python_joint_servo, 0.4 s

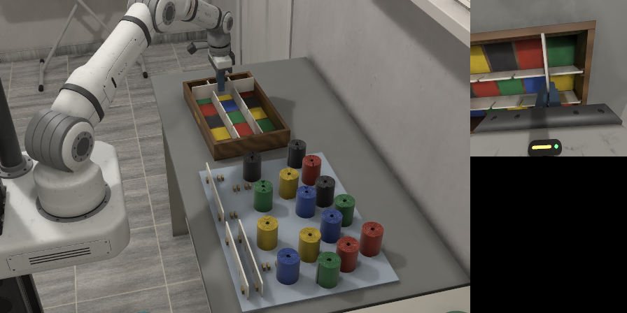R joints -49 64 58 0 58 46, 521 538 845, 0 0 -100, -6 100 0, 3. Torso joints 521. Base. Camera 178 -1071 1804, 19 78 -60, 97 -24 -1
arm.servo_j([-0.862, 1.116, 1.015, 0.002, 1.014, 0.800])
arm.gripper.move(0.003)
torso.move(0.521)
base.move(0.000, 0.000, 0.000)

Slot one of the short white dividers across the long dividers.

arm.servo_j([-0.862, 1.157, 1.004, 0.003, 0.982, 0.800])
arm.gripper.move(0.000)
